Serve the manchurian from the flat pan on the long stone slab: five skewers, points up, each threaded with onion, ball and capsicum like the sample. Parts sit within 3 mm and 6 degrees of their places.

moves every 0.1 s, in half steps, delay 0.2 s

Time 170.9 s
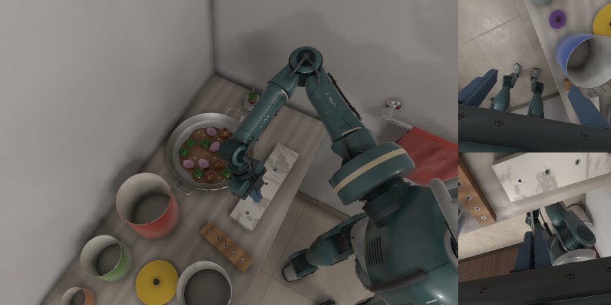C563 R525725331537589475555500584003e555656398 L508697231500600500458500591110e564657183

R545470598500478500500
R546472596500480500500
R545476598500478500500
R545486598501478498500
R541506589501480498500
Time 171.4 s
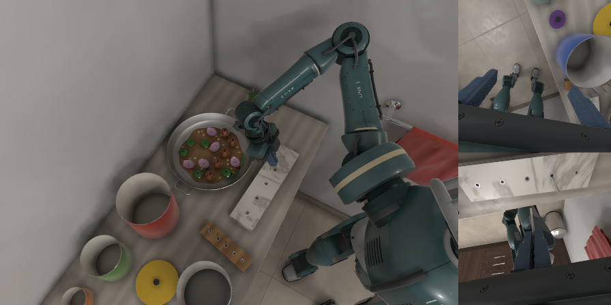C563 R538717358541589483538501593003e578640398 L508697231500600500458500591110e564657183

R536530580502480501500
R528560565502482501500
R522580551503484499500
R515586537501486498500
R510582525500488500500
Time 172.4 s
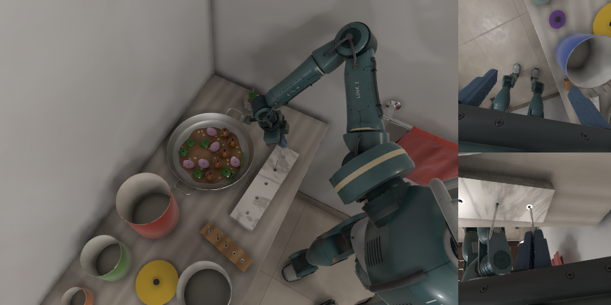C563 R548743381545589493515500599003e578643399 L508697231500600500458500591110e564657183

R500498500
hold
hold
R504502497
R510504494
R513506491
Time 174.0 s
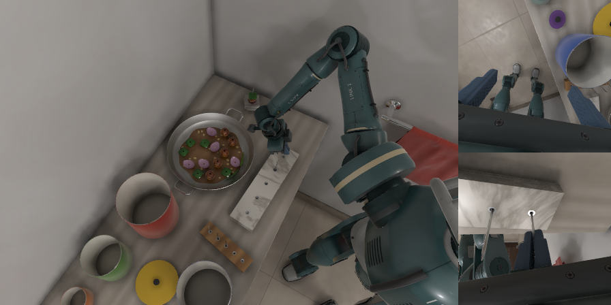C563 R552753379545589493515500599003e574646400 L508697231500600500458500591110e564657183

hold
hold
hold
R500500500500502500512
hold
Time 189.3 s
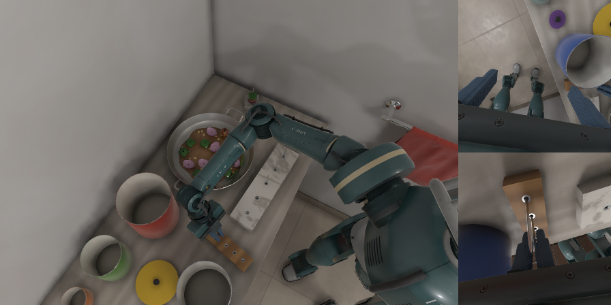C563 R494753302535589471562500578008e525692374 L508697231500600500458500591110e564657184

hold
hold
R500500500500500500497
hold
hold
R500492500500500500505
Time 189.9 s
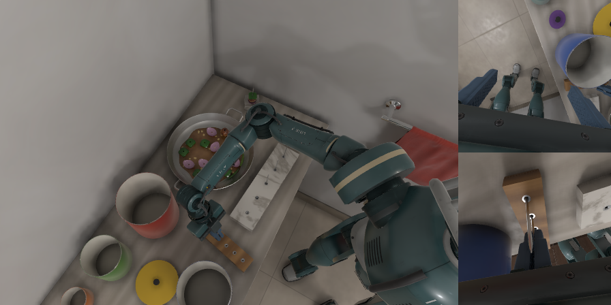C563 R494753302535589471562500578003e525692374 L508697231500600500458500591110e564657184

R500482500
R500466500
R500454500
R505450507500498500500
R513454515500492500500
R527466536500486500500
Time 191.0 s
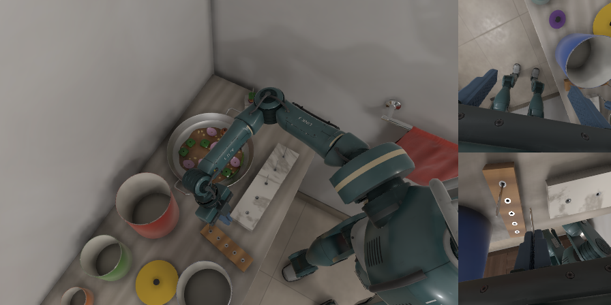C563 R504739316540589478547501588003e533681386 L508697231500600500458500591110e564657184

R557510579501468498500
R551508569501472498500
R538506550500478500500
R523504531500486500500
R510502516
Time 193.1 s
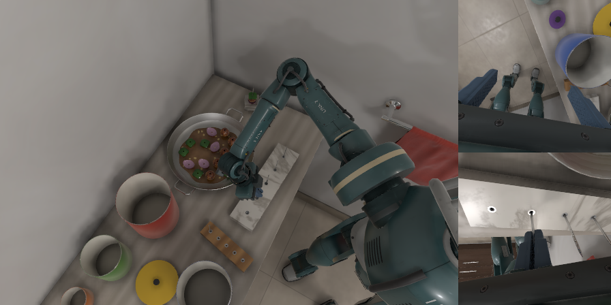C563 R527752338545589493515500599003e545670394 L508697231500600500458500591110e564657184

hold
hold
hold
R500500500
hold
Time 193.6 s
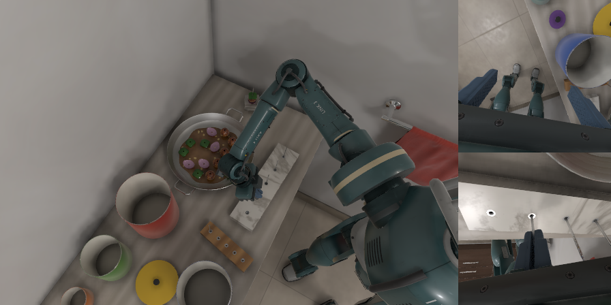C563 R527753338545589493515500599003e545670394 L508697231500600500458500591110e564657184

hold
hold
R500500500500500500512
hold
hold
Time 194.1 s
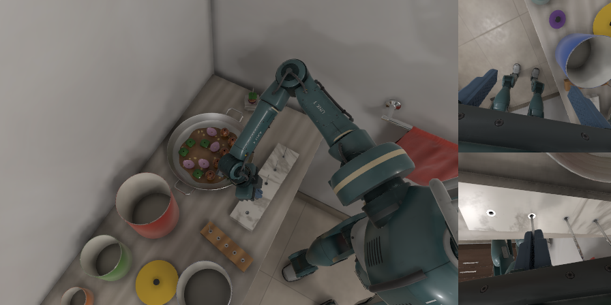C563 R527753338545589493515500599003e545670394 L508697231500600500458500591110e564657184

hold
R500500500500500500511
R497494501
R493484501
R487466500
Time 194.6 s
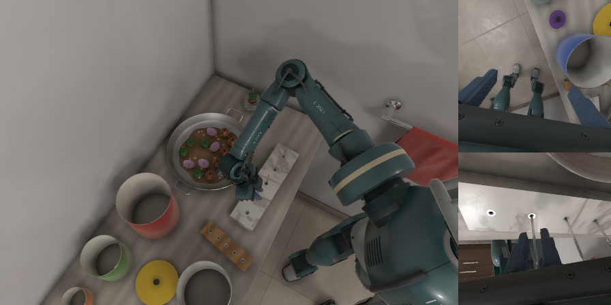C563 R527753338545589493515500599026e545670394 L508697231500600500458500591110e564657184

R479452501
R473446496500502500500
R463446489500504500500
R451454469500512500500
R441466453500518500500
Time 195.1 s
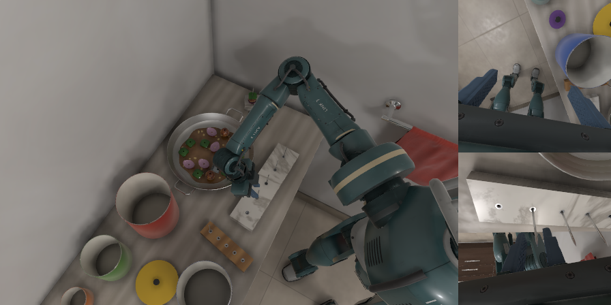C563 R520740338545589492517500599026e545668395 L508697231500600500458500591110e564657184

R430476439500524500500
R424482429500528500500
R423488426502528501500
R424492427502528501500
R431502432499526502500
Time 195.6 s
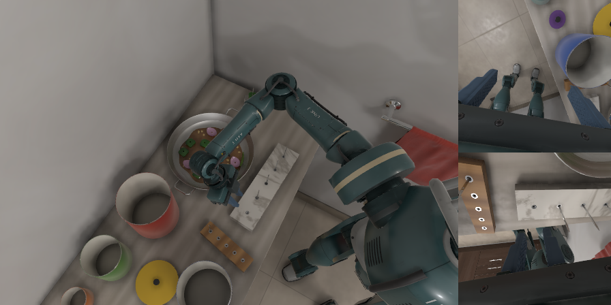C563 R504734323543589484536500593026e532682384 L508697231500600500458500591110e564657184

R439512443499524502500e461522452
R457518461501518503500
R472516475499510502500
R487512489500504500500
hold
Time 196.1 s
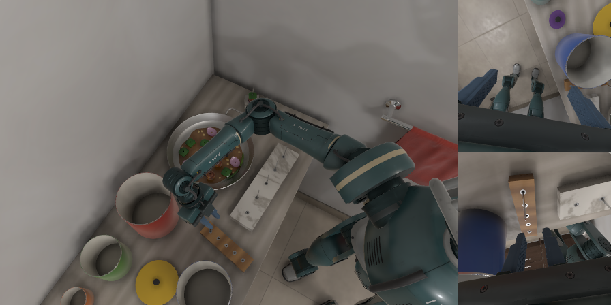C563 R488735309538589476554500584026e523688373 L508697231500600500458500591110e564657184

hold
hold
R502506501
R500514500
R500524500
R502532501499500502500
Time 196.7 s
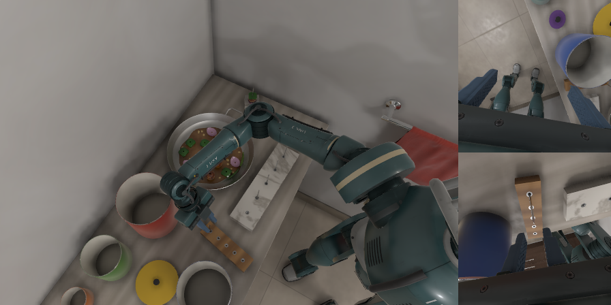C563 R488737308538589475555499584026e522689372 L508697231500600500458500591110e564657184

R502540501
R501544503
R499542502
R500538500500502500495
R500528500
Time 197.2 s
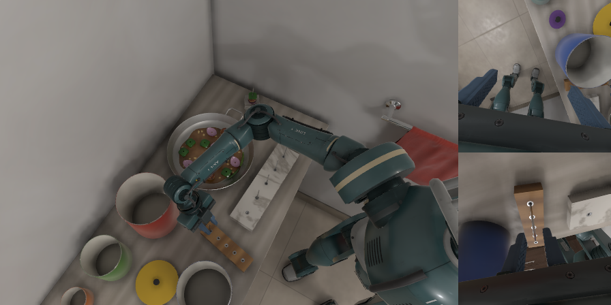C563 R488747308538589475555500584026e523692372 L508697231500600500458500591110e564657184

R499518502499500502495
hold
R502502501500500500496
hold
R500500500500500500496
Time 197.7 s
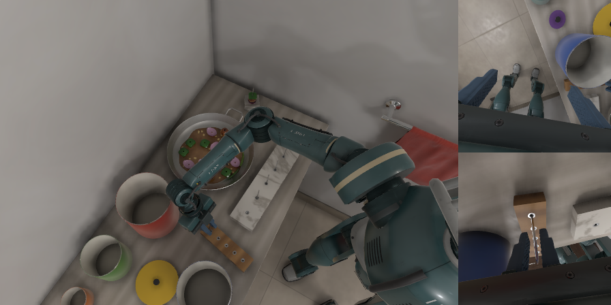C563 R488752308537589474555501583013e524694372 L508697231500600500458500591110e564657184

hold
R500500500500500500497
hold
hold
hold
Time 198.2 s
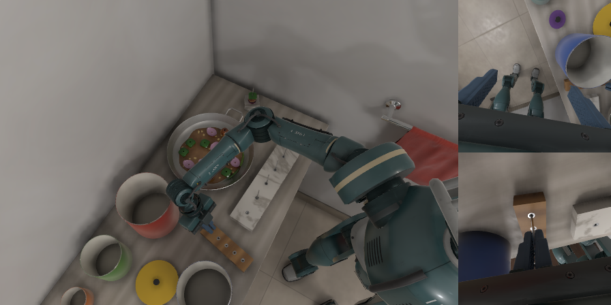C563 R488753308537589474556501583004e524694372 L508697231500600500458500591110e564657184

R500500500500500500497
hold
hold
R500492500500500500505
R500480500
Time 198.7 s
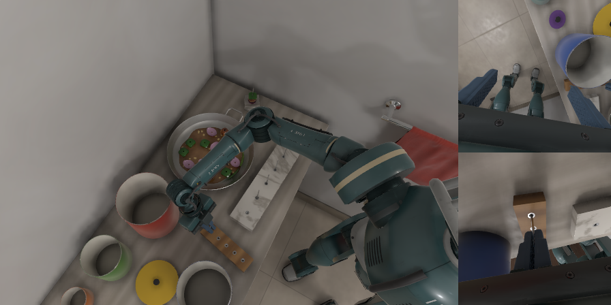C563 R488753308537589474555501583003e524694372 L508697231500600500458500591110e564657184

R498464499
R500454500
R509450504500496500500
R519454512501490498500
R535472524501482498500
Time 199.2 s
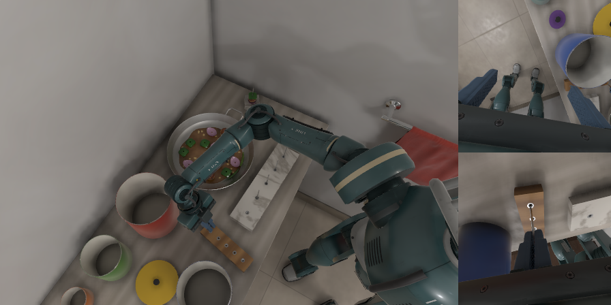C563 R488743308537589475555501584003e524690373 L508697231500600500458500591110e564657184

R551490536499474497500
R565504545499468497500
R571510551501466498500
R568514547501466498500
R559512543501470498500
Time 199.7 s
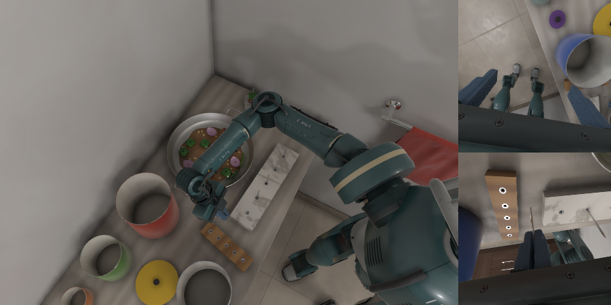C563 R502740318543589485533500595003e530685382 L508697231500600500458500591110e564657184

R542508532500478500500
R528506520500486500500
R513504509
R505502503501498498500
R500500500
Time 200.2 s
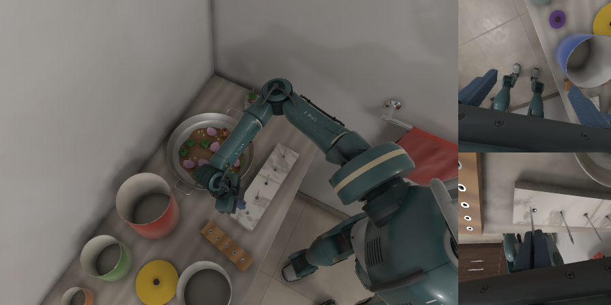C563 R513743326545589493515500599003e535681387 L508697231500600500458500591110e564657184

hold
hold
hold
R505500498
R513502497
R521508499499500502500
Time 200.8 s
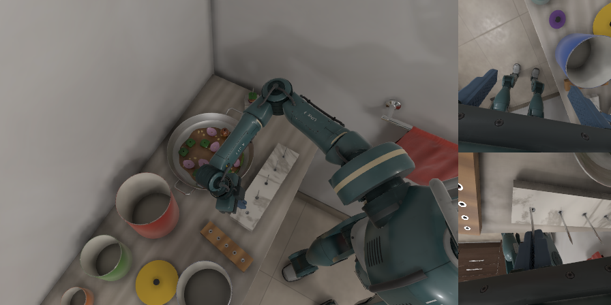C563 R513743326545589494515500599003e535681387 L508697231500600500458500591110e564657184

R523512498
R519516498
R514518498
R507522499
R502524501
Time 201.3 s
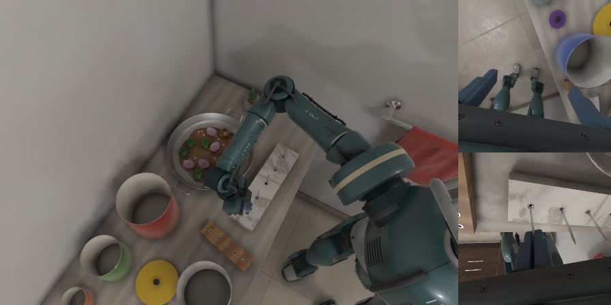C563 R518746325544589493515500599003e537680389 L508697231500600500458500591110e564657184

R500526500
R500526500
R500520500
R500512500
R500506500
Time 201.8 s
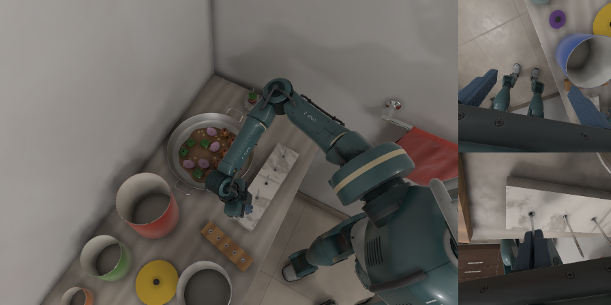C563 R518753325544589493515500599003e536682388 L508697231500600500458500591110e564657184

hold
hold
R500500500
hold
hold
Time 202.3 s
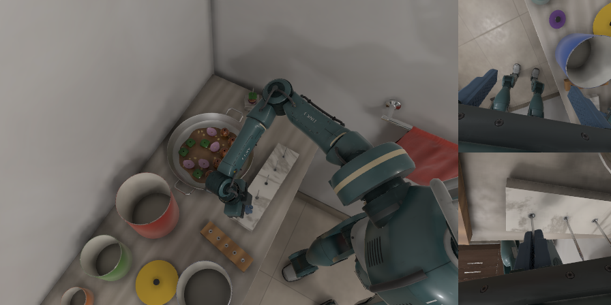C563 R518753325544589493515500599003e536682388 L508697231500600500458500591110e564657184

hold
R500500500500500500512
hold
hold
hold
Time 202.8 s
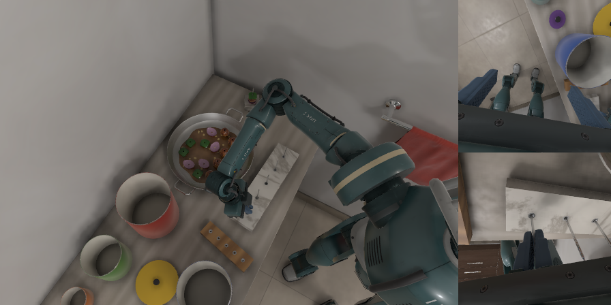C563 R518753325544589493515500599014e536682388 L508697231500600500458500591110e564657184

R500500500500500500511
R496496500
R493488501
R486470502
R480452504500500500540
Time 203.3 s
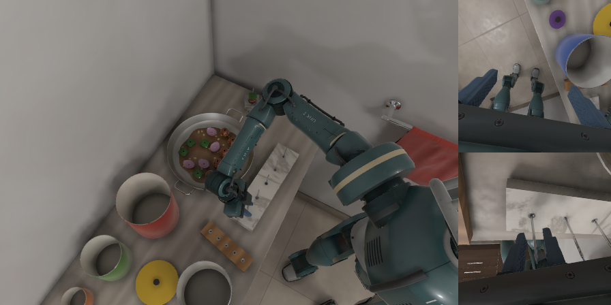C563 R518752325545589493515500599026e536682388 L508697231500600500458500591110e564657184

R475444510498504499540
R471444517500510500540
R472452531500518500540
R473466542500526500540
R471476555500532500540
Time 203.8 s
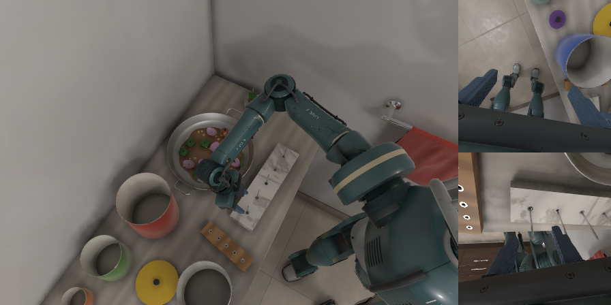C563 R511738329544589490522500598062e538677390 L508697231500600500458500591110e564657184

R473480560502536501539
R472482562502538501500
R471482564502538501500
R470484565502538501500
R471484564502536501500
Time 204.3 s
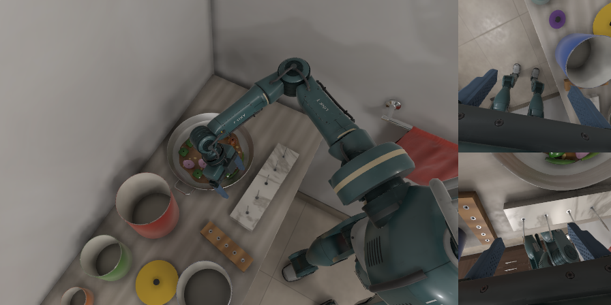C563 R502732347537590475556500583110e546666395 L508697231500600500458500591110e564657184

R471482564502538501500
R471482564502538501500
R470484565502538501500
R470484565502538501500
R471482564502536501500
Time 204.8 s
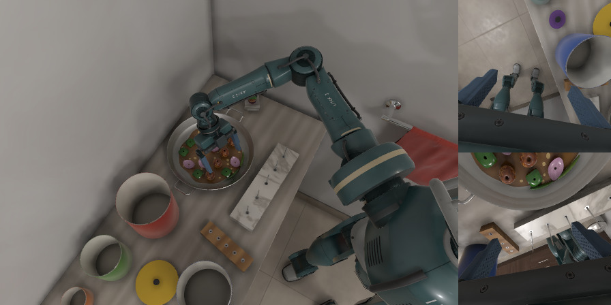C563 R495728362527590466579499561110e552660397 L508697231500600500458500591110e564657183

R471482564501536503500
R470482565501538503500
R469482567502538501500
R470484561502536501500
R474486554502532501500
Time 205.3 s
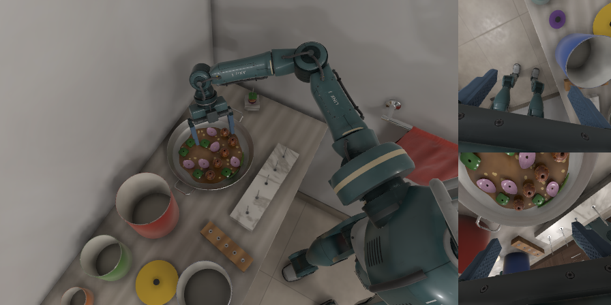C563 R487723380513590459595500530110e553658397 L508697231500600500458500591110e564657183

R480490541502524501500
R487494527500514500500
R493498514500508500500
hold
hold
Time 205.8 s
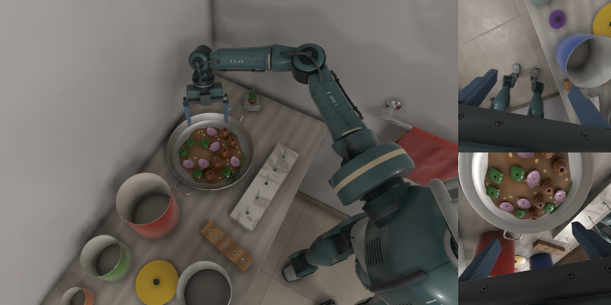C563 R482721390505590457599500511110e552659397 L508697231500600500458500591110e564657183

hold
R503504499500496500495
R503510499500490500500
R503518499500480500500
R503526499500474500495
R505532498500470500500
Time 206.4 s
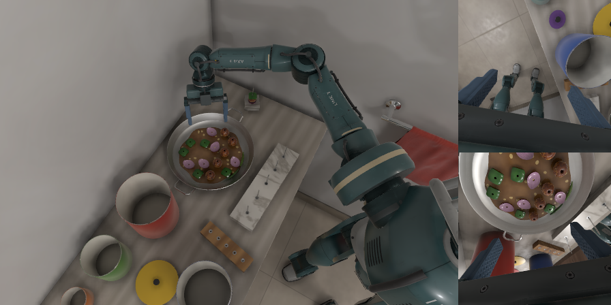C563 R482723389508590458598500518105e551660397 L508697231500600500458500591110e564657184

R507534499500466500495
R507536499501464498500
R505536498503464499495
R507536499502464501500
R506536501500464500495
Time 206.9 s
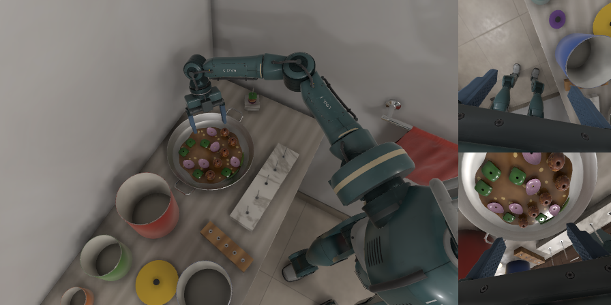C563 R484731389519590462589500545091e546667395 L508697231500600500458500591110e564657184

R506536501501464498500
R504536500500466500495
R506536501500466500500
R506536501501464498495
R504536500501464498500
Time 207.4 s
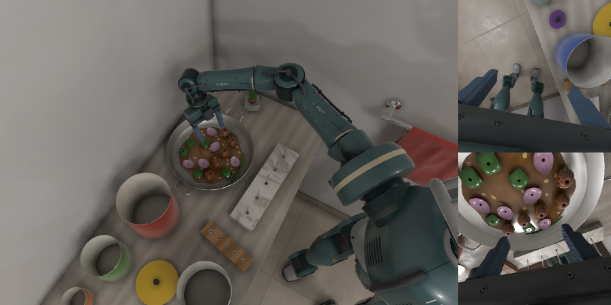C563 R486742389531591471568500574080e541674392 L508697231500600500458500591110e564657184

R504536502500464500495
R504534502500468500500
R504530502500472500495
R503520499502478501500
R502514501502486501495
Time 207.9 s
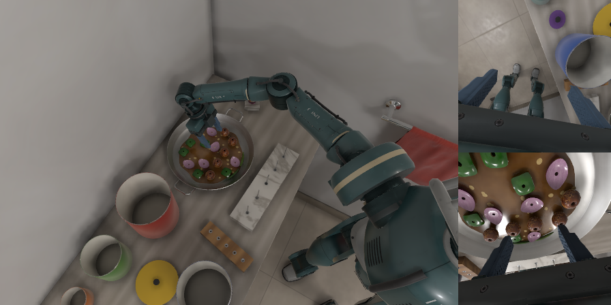C563 R487750389538591481544500590066e537680389 L508697231500600500458500591110e564657184

R502506501500494500500
R500502500500498500495
R500500500500500500500
hold
hold
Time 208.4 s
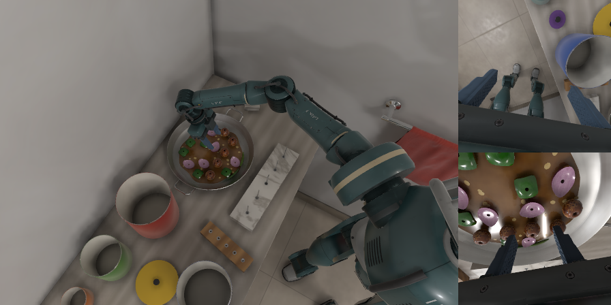C563 R487753389539591485536500593055e537680389 L508697231500600500458500591110e564657184

R500508500
R500518500
R500532500500502500500
R499542502
R499548502
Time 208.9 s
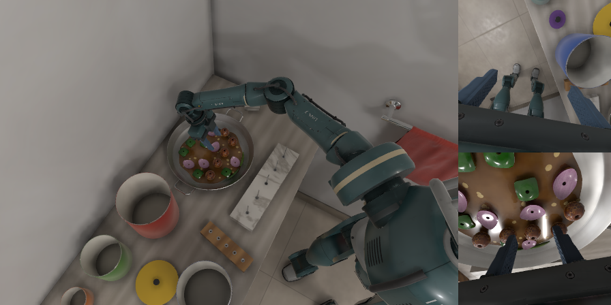C563 R487757389539591485537500593055e537682388 L508697231500600500458500591110e564657184

R501544503500502500500
R502532501
R500518500
R500508500
hold
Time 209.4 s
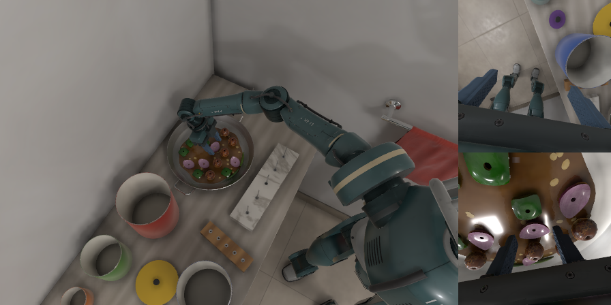C563 R487766390539591484538500593055e534688385 L508697231500600500458500591110e564657184

hold
R500500500500500500497
R500500500500500500496
hold
R498500499500500500497
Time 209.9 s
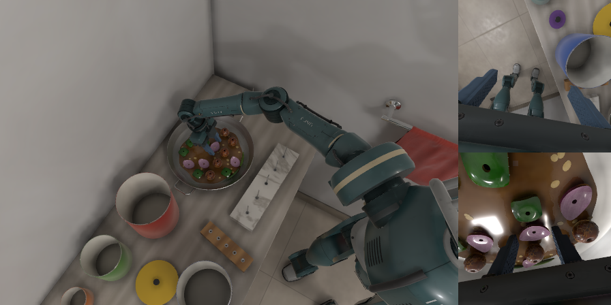C563 R487767390539591484538500593051e534688385 L508697231500600500458500591110e564657184

hold
R500500500500500500497
hold
hold
R500500500500500500497
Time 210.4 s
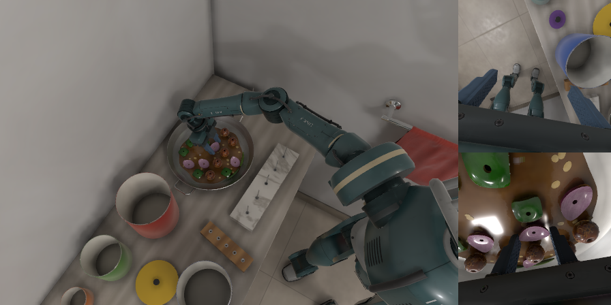C563 R487767390539591484538500593045e534688385 L508697231500600500458500591110e564657184

hold
hold
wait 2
R500500500500500500497
R500500500500500500496
hold
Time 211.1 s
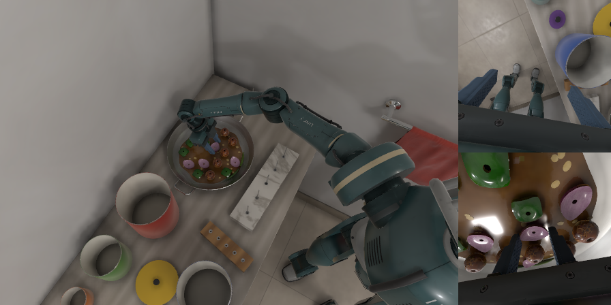C563 R487767390539591484538500593042e534688385 L508697231500600500458500591110e564657184

hold
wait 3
R500492500
R500480500
R500464500
R505450498
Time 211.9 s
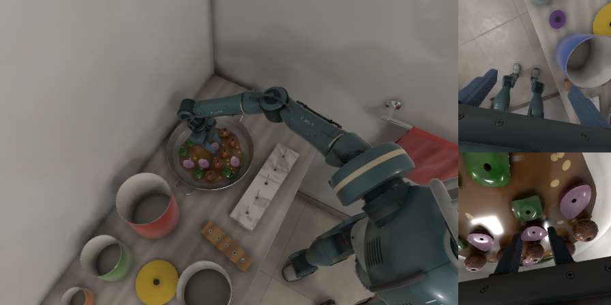C563 R487765390539591484538500593039e535687385 L508697231500600500458500591110e564657184

R517446497500502500500
R535448497498504499500
R558454495498506499500
R577462493500508500500
R589468492500508500500e557402526
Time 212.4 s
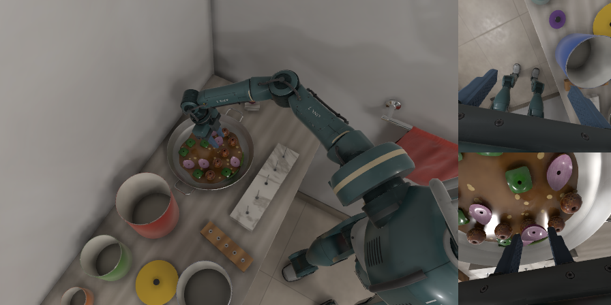C563 R494752389539591483540500592039e543672393 L508697231500600500458500591110e564657184

R596470491498510499500e561406517
R597470490498510499500e563412509
R596470491498510499500e562418501
R596470491498510499500
R596472491498508499500
